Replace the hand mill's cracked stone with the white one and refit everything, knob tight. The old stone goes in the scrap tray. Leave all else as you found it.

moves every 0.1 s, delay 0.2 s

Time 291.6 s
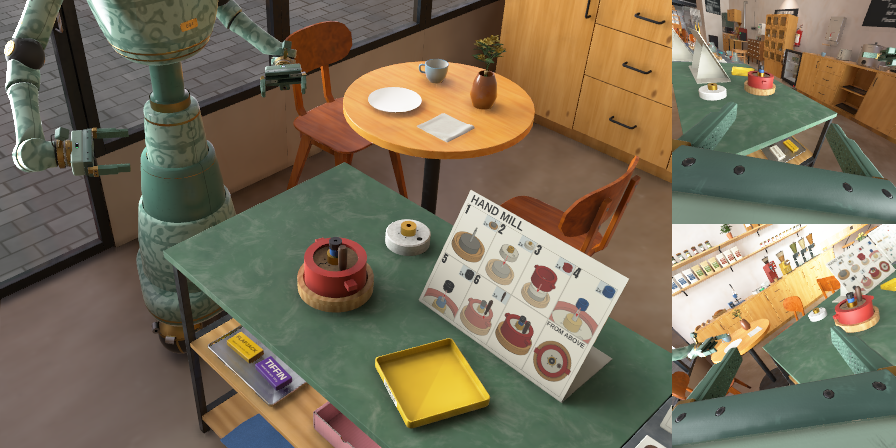C537 R376738645597506522520524405110e307699694 L461763767504507400400506496110e406716843

hold
B500499500
B500497501
B500494503
B501491504
B501488505
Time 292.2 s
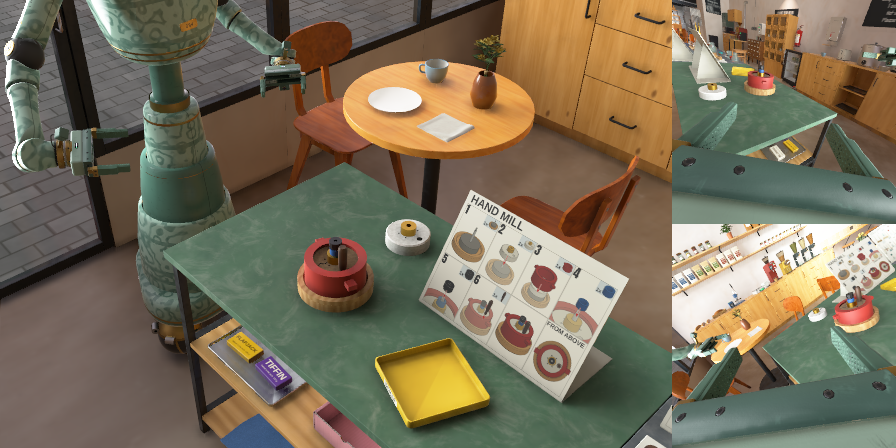C537 R376738644597506523521524405110e306699693 L460763766505507400400506496110e405716842

B500485506
B501483508
B501480509
B501476510
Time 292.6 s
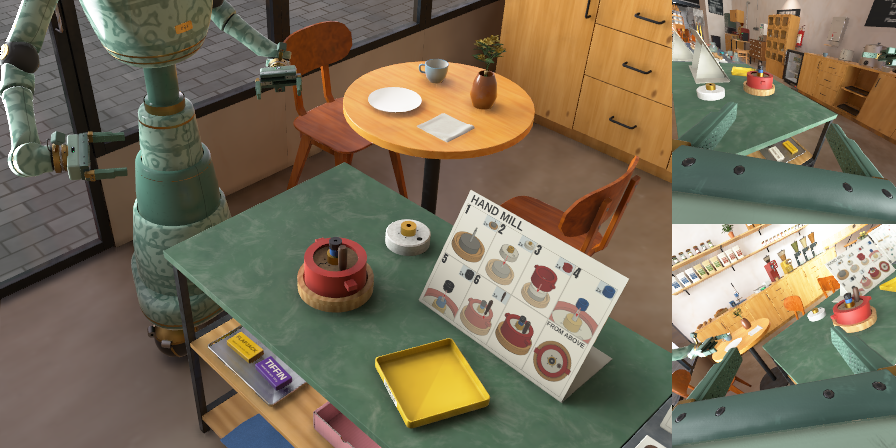C537 R375738639597506525522524406110e304699687 L457763763507507400400506494110e400716838

B502474511
B502472512
R500500500 B501469513
B501467514
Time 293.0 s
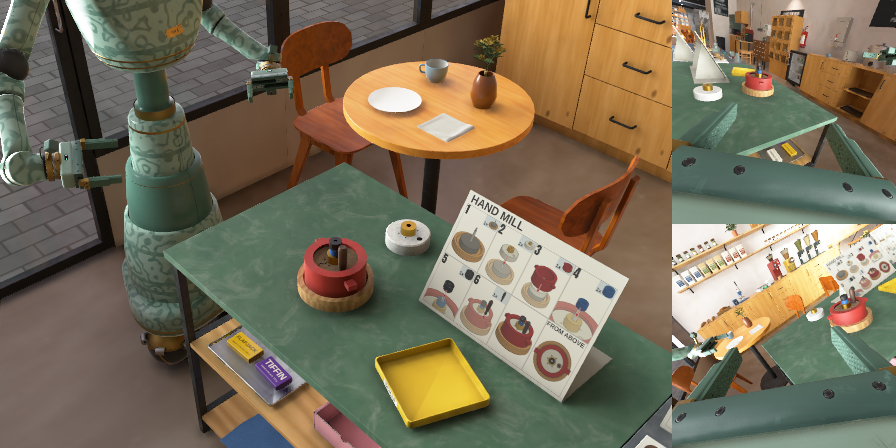C537 R372738629596506528526524407110e301699675 L449763756510507401401506490110e391716830

B502464515
B503462516
B503460517
B502459517
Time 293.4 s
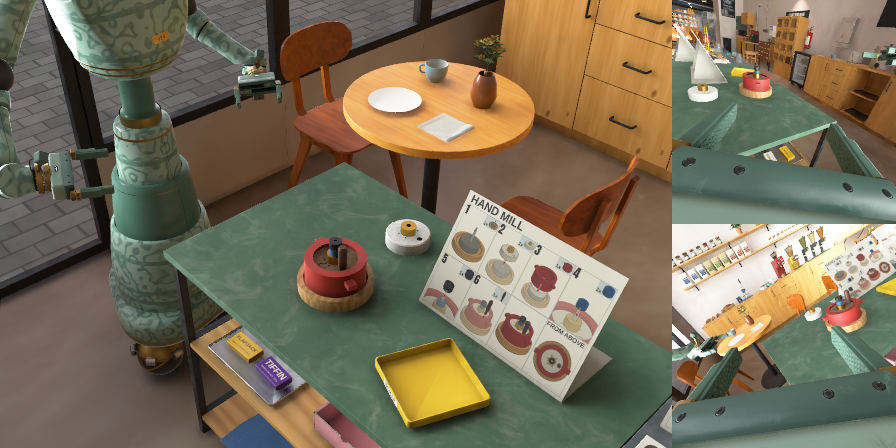C537 R370738616594506533530524408110e296699660 L441763747515507401401506485110e379716818

B502457518
B503455519
B503454519
B503453520
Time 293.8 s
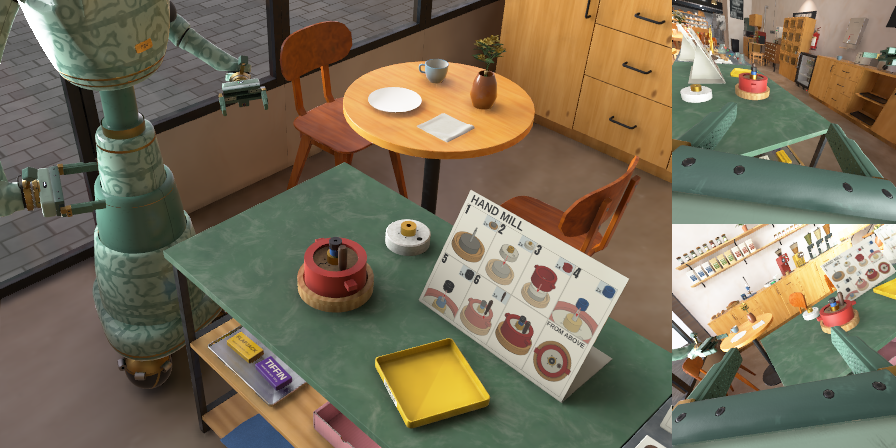C537 R368738604593506537535524409110e292699641 L432763737520507402402506480110e366716804

B503451521
B503451521
B503450521
B503450521
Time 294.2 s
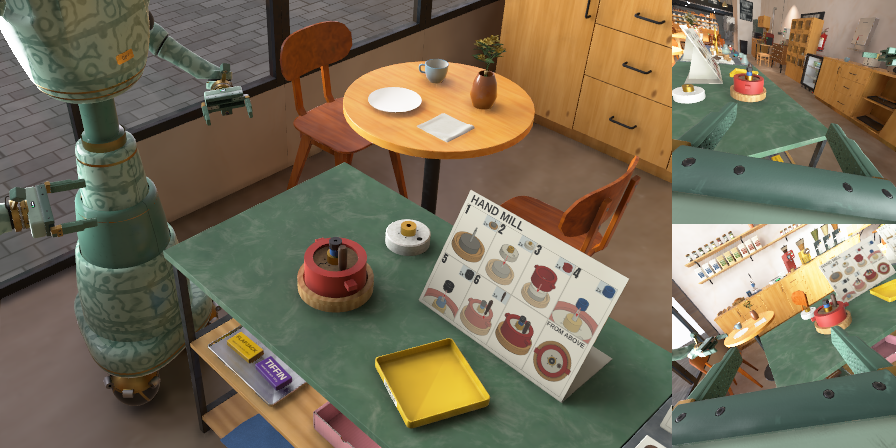C537 R366738584590506544541524412110e288699619 L421763722527507404404506473110e352716786

B503450521
B503449522
B503449522
B503449521
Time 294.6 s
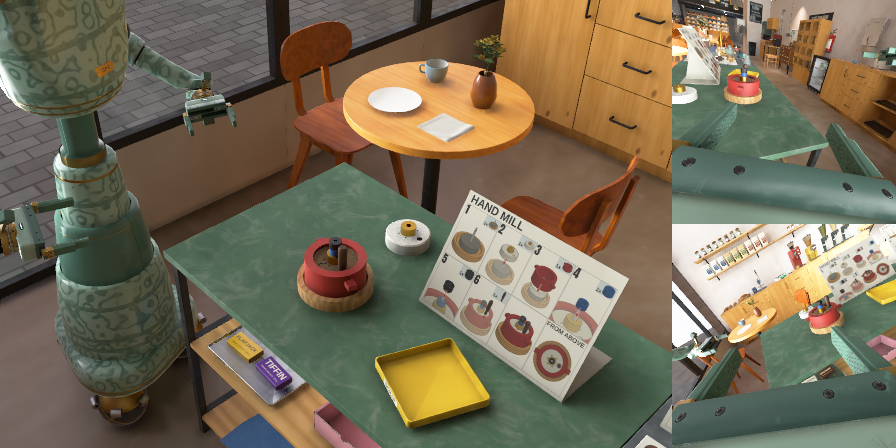C537 R366738569587506549546524415110e286699596 L413763710532507406405506468110e338716767

B503450521
B503450521
B503450521
B503452520
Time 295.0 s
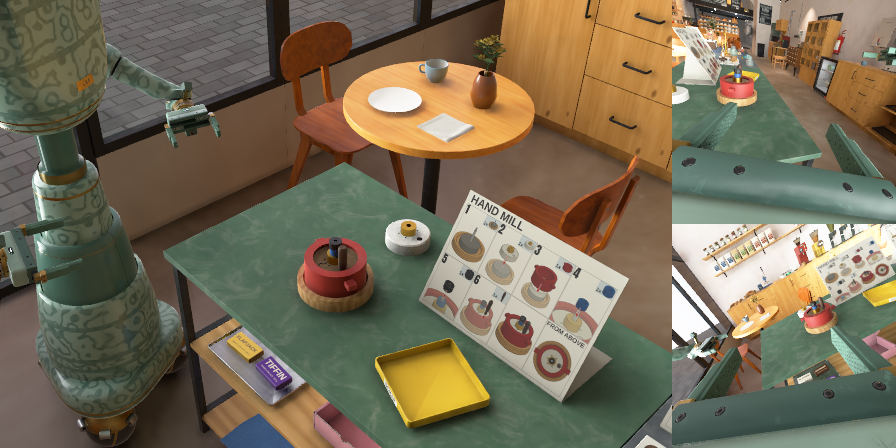C537 R367738551583506555552524418110e285699573 L404763695539507408408506462110e326716747

B503454520
B503454520
B503455519
B503457518
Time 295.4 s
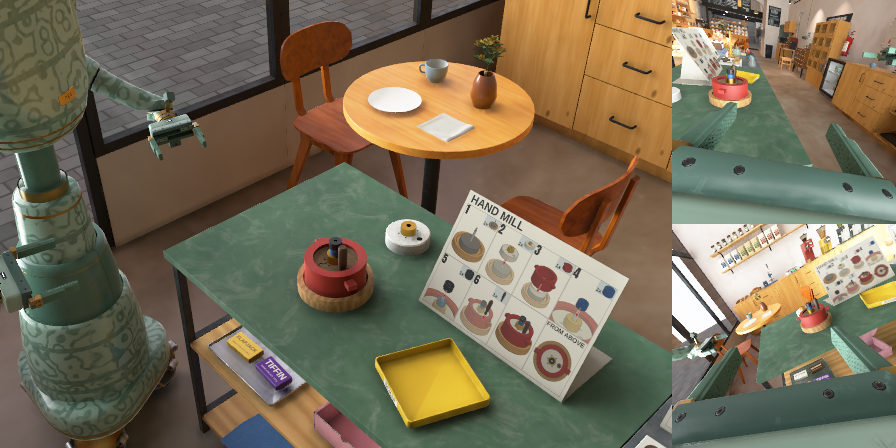C537 R369738534580506560557524421110e286699551 L397763680544507411410506456110e316716728

B502459517
B502461516
B502463516
B502464515
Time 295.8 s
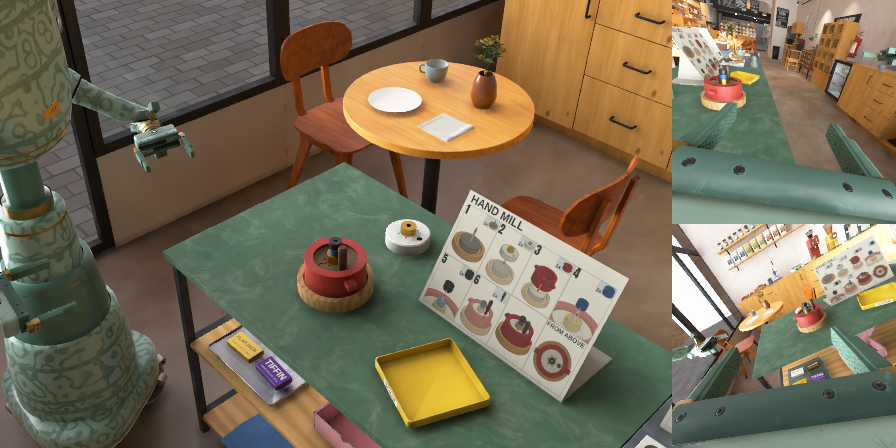C537 R371738520577506564561524425110e287699532 L391763667549507413413506451110e308716710

B502467514
B502469513
B502471512
B501475511
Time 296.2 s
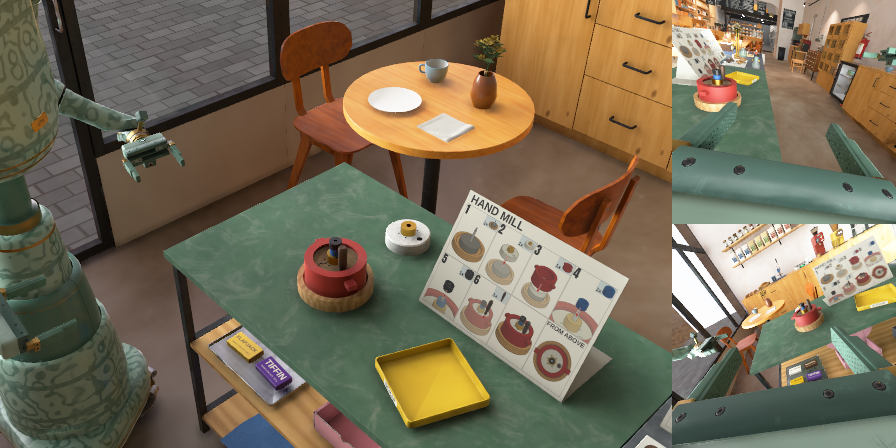C537 R374738508574506567564524427110e289699517 L387763656553507415415506448110e302716695

B501477510
B501480508
B501483507
B501485506
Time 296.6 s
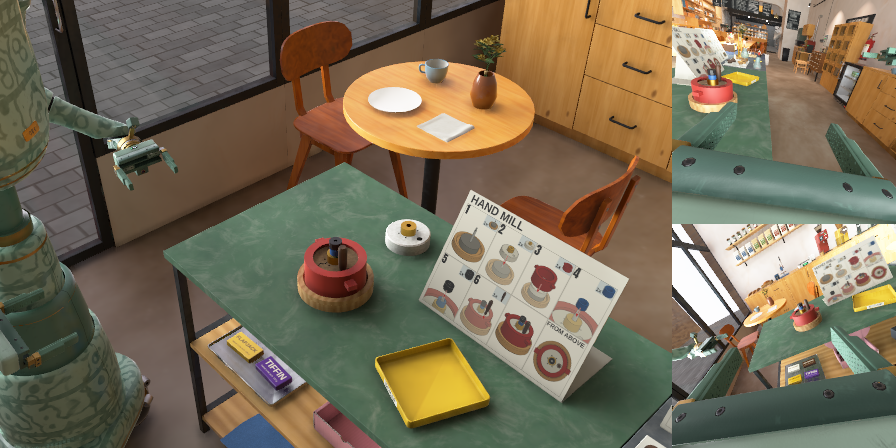C537 R376738500572506569566524429110e291699507 L385763649555507417417506445110e298716685

B501488505
B500491504
B500494503
hold
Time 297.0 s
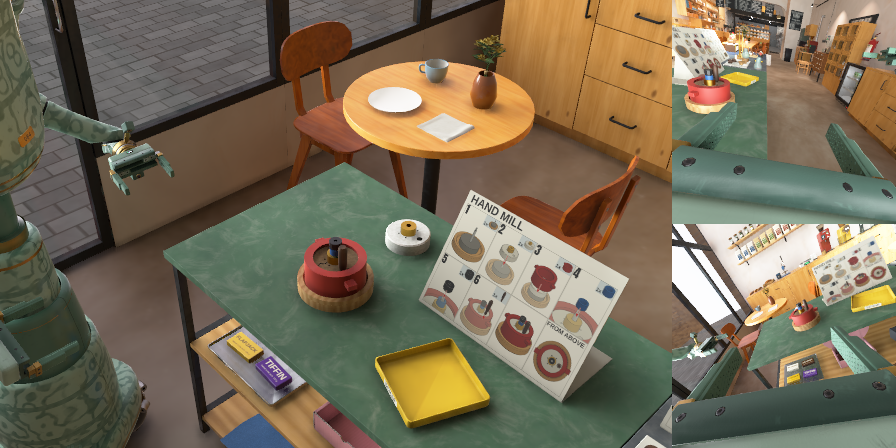C537 R377738496571506571568524430110e292699501 L384763644557507418418506444110e296716680

B501498501
B504496502
B507492505
B510487508
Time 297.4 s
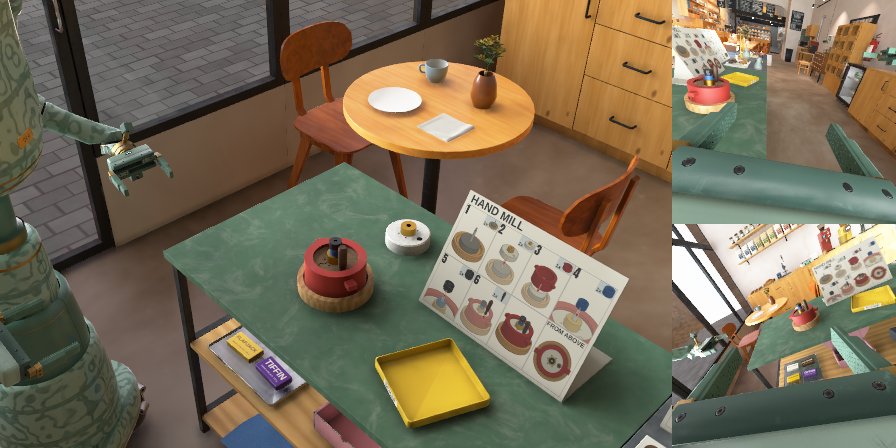C537 R378738495570506571568524431110e293699499 L384763644557507418418506443110e297716678

B514483510
B517479512
B520476514
B523472516
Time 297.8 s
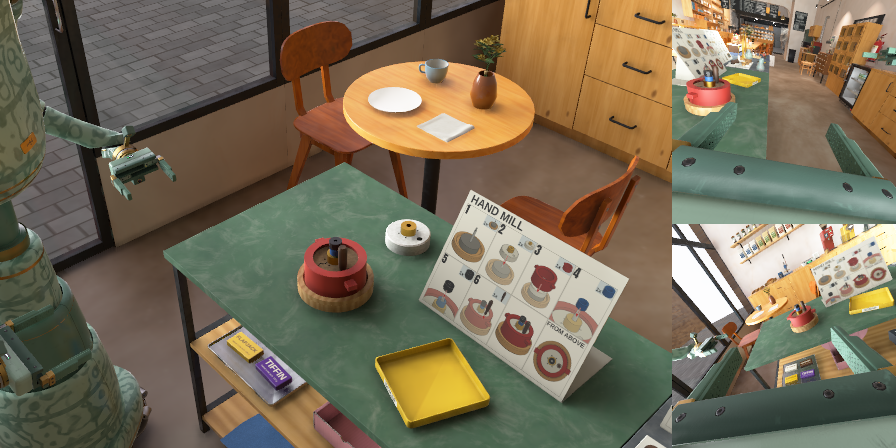C537 R388738488568506573570524433110e301699491 L388763637560507420420506440110e299716670

B526468518
B529466520
B531464522
B533461523
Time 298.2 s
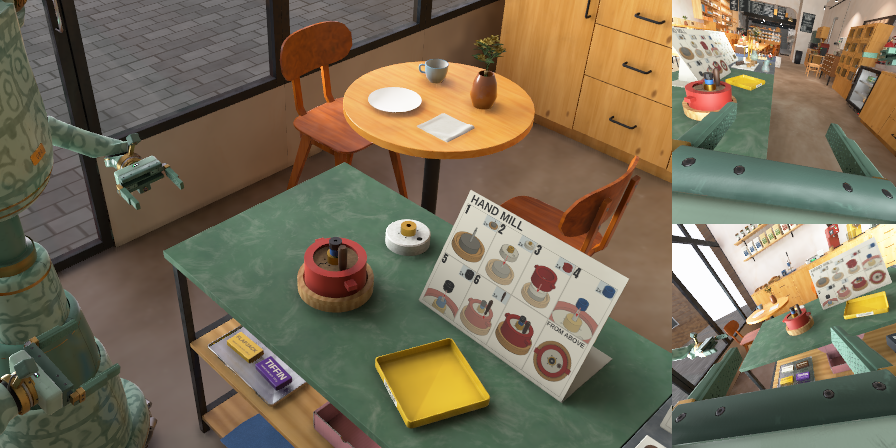C537 R402738479564506577574524437110e317699476 L395763628564507423423506437110e305716655

B535459524
B536458525
B537456526
B538455526
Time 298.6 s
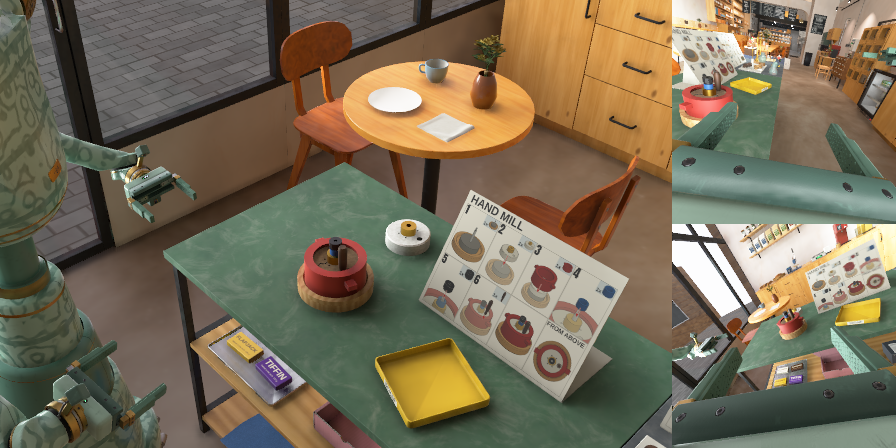C537 R424738467558506581578524442110e340699458 L406763615569507428428506431110e315716635

B538454526
B538454527
B539455527
B538456526
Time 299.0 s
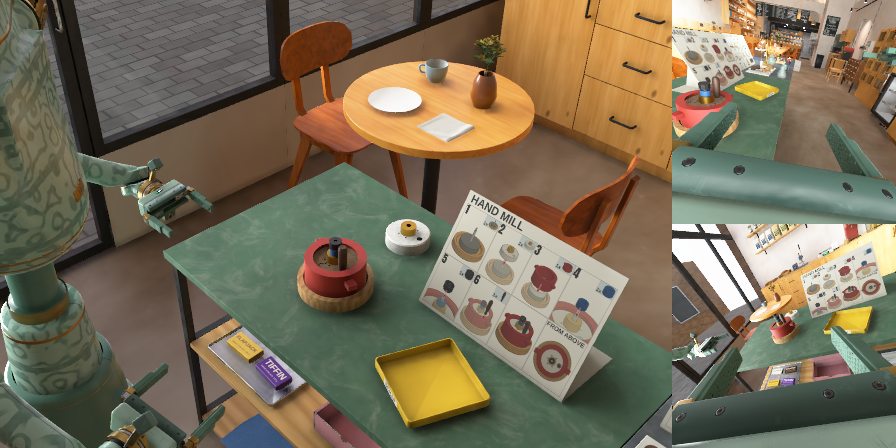C537 R452738454550506586583524450110e366699440 L421763600576507435435506425110e326716614

B537456525
B535458525
B534459524
B533461523
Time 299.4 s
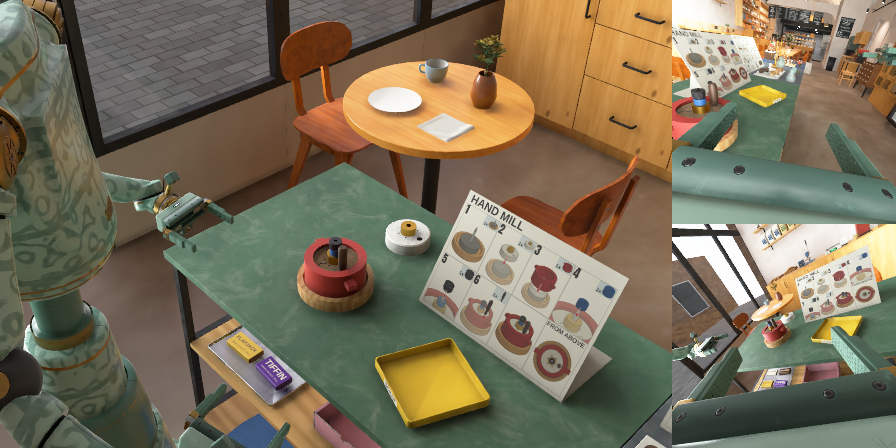C537 R475738447544506589586524456110e393699424 L434763589580507440440506420110e340716595

B530464521
B528467519
B526469518
B523472516
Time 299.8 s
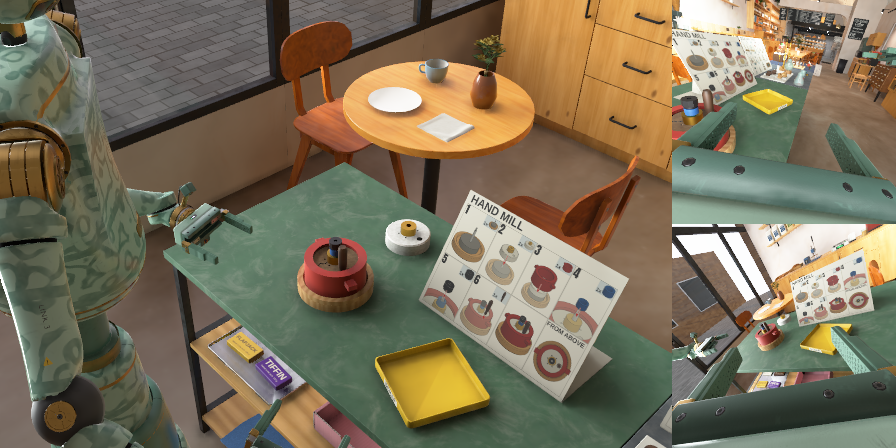C537 R496738441538506592589524461110e416699413 L446763580584507446445506417110e352716580

B519476514
B516480512
B514484509
B510488507
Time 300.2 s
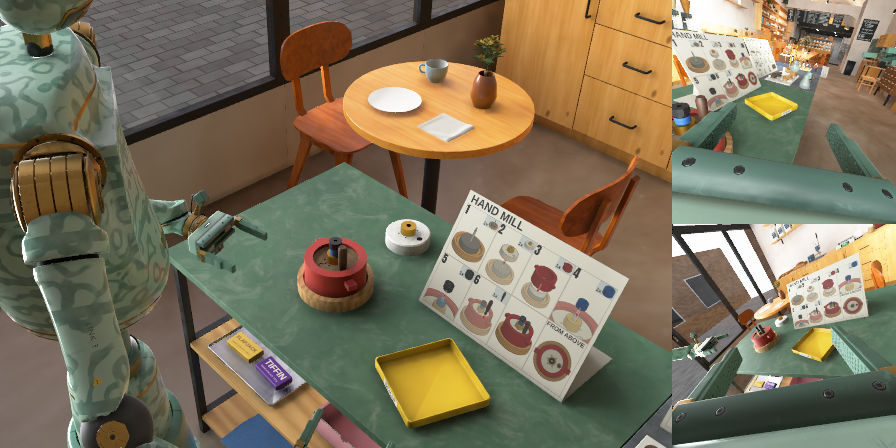C537 R511738437534506594591524466110e432699406 L454763575586507449449506414110e360716570

B506492505
B503496502
hold
hold
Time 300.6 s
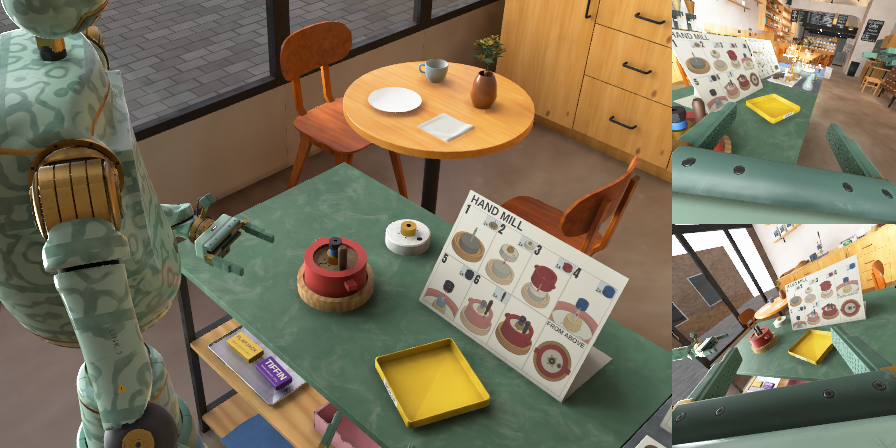C537 R516738436533506594591524467110e437699404 L458763573587507451450506413110e363716567

hold
hold
hold
hold
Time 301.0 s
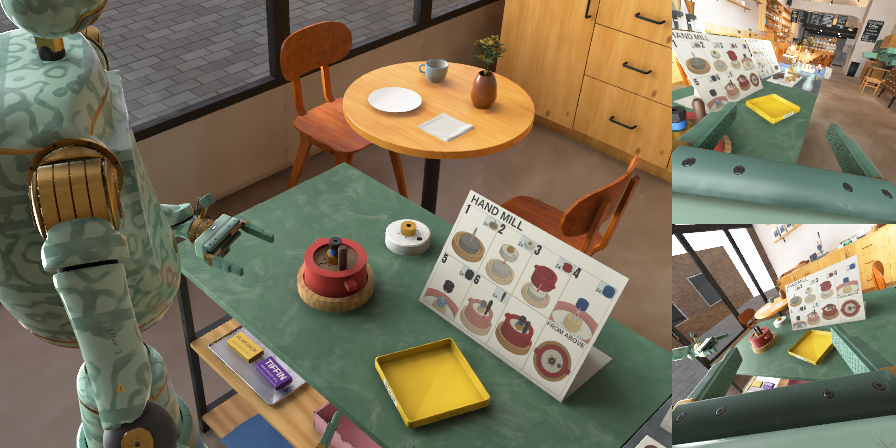C537 R516738436533506594591524467110e437699404 L457763573587507451450506413110e363716567

hold
hold
L502499499502501499500
L506499496505503497500
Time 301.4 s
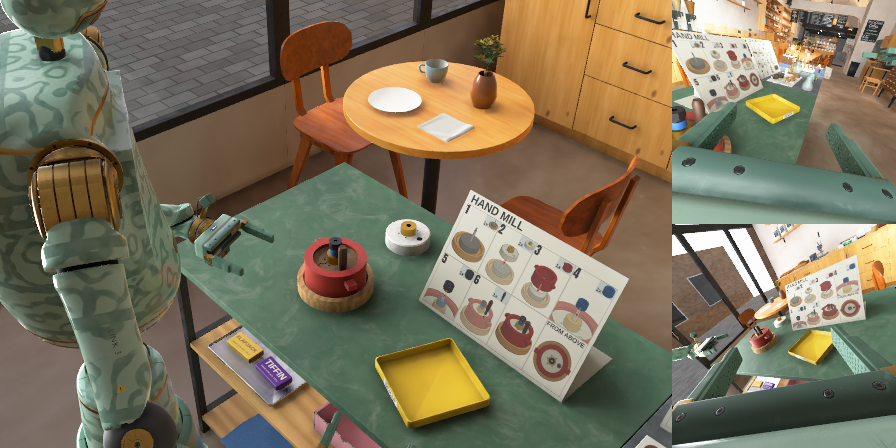C537 R516738436533506594591524467110e437699404 L457763573587507451450507414110e363716567

L511498493510506495500e507502508
L516497490515509493500e510502513
L520497487519511490500e514502515
L523497485524513488500e518502517
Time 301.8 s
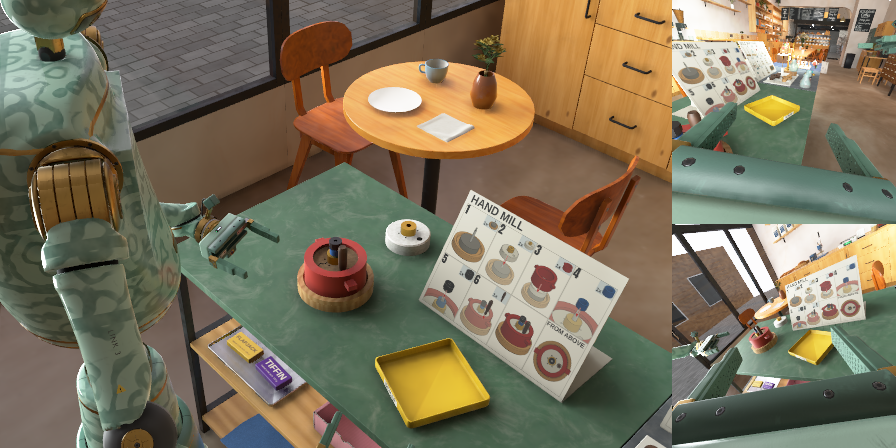C537 R516738436533506594591524467110e437699404 L463762569582509443443527422110e367717570

L525497484529516485500e520501521
L525498483532519482500e524500524
L524500485535522479500e526499526
L522502488538524476500e527496528
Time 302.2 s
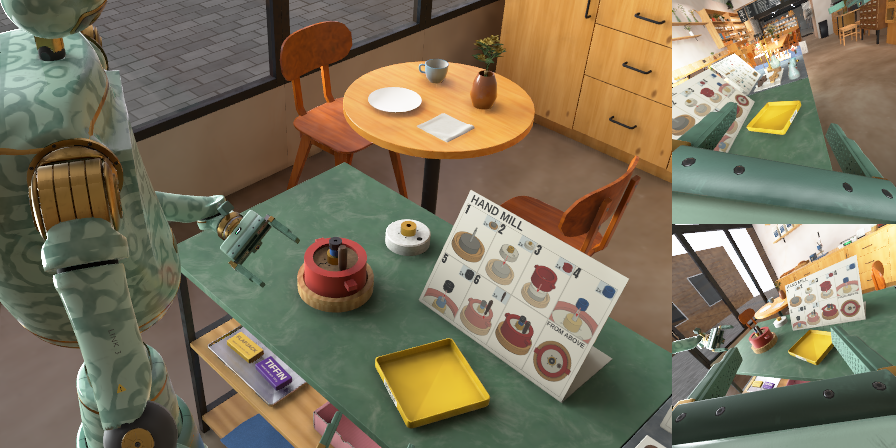C537 R516738436533506594591524467110e437699404 L474761561568518429440570461110e376717578

L520504492541526473500e528493531
L518507498543529471500e529489532
L515510506545532469500e530486533
L514511516545535468500e529483533
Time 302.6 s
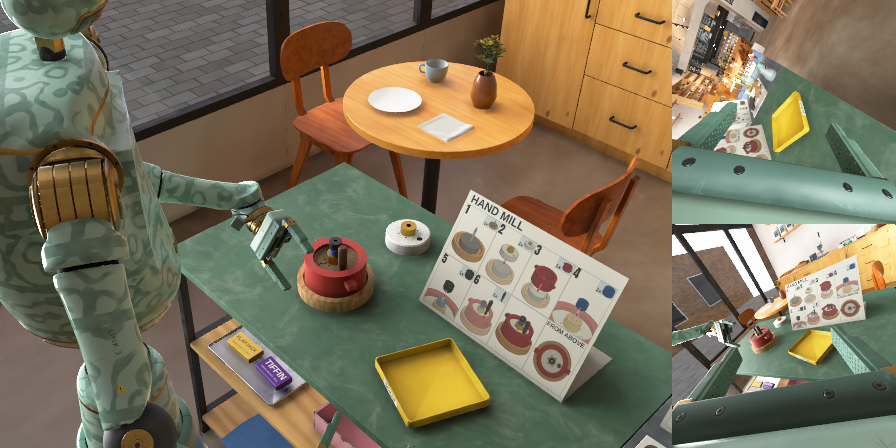C537 R516738436533506594591524467110e437699404 L482763558551537423469592524110e389715591

L512513527545537469500e528480533
L511513537546539470500e526477533
L509511547545541473500e523474532
L508508556544542476500e520472531
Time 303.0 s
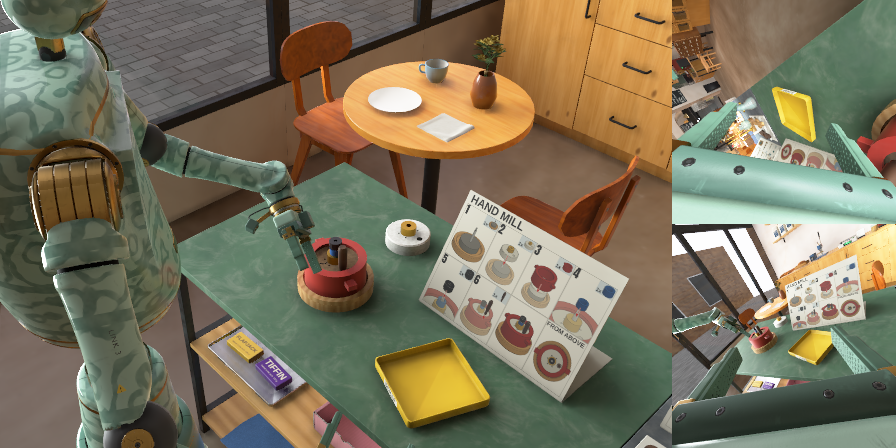C537 R516738436533506594591524467110e437699404 L488770571534571438549543576110e401706605

L507505564543543479500e517471529
L506501570542542483500e514470527
L504496573539541487500e511470525
L501491574537540491500e508471523
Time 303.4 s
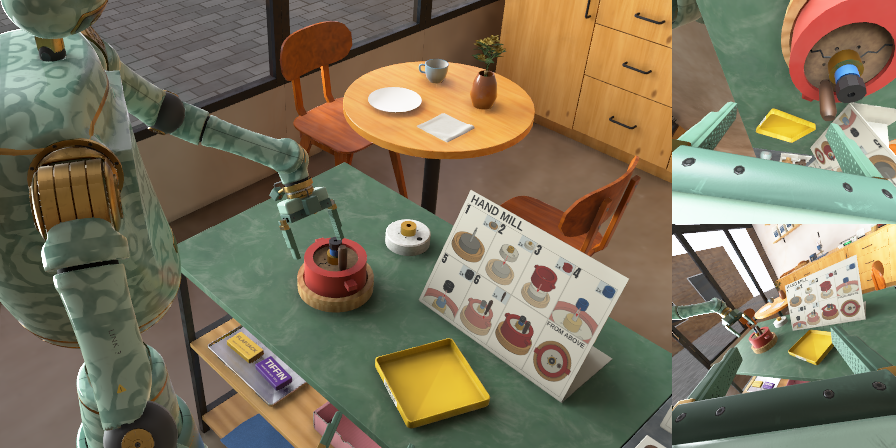C537 R516738436533506594591524467110e437699404 L491772600530591471592481534110e409693618

L499488573535537495500e505472521
L498485569533533498500e503474518
L496483565530530501500e501477515
L494482558525526503500e499479513
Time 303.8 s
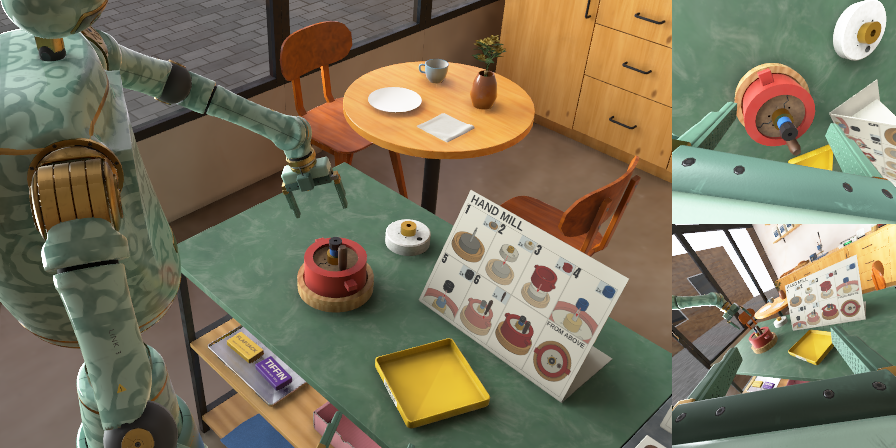C537 R516738437533506594591524467110e437699404 L491768628530595500592471474110e411681628

L493483550522522504500e498482511
L493484542518518504500e498485509
L494487533514514504500e498488507
L495490525510510503500e499491505
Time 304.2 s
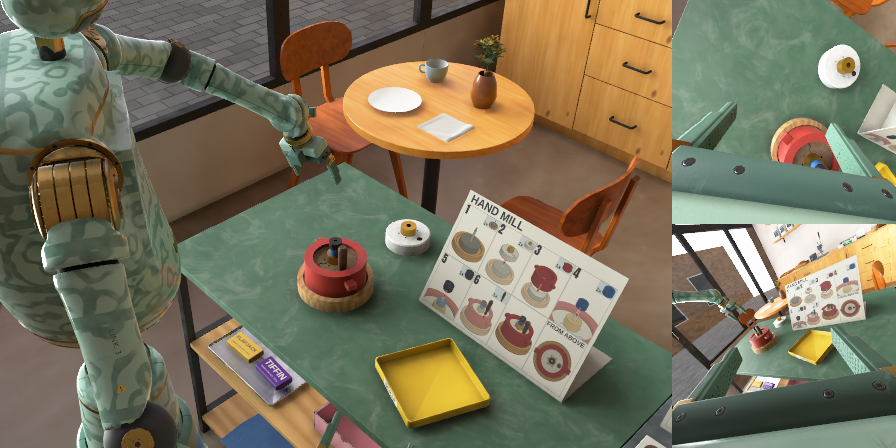C537 R516738436533506594591524467110e437699404 L489761650530593521576490436110e411673633

L497493515506506502500
L499496506503502501500
hold
L500500500500500500500
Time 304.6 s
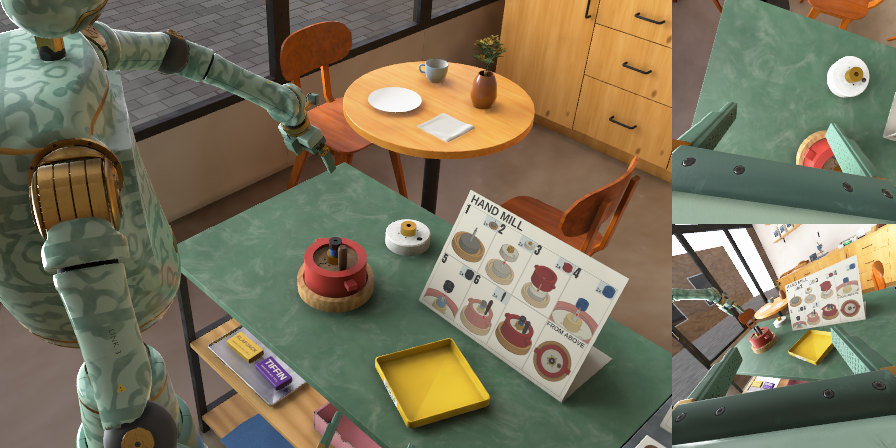C537 R516738436533506594591524467110e437699404 L488758658529591528569500428110e410670634

hold
hold
R500501502
R499504508500499502500
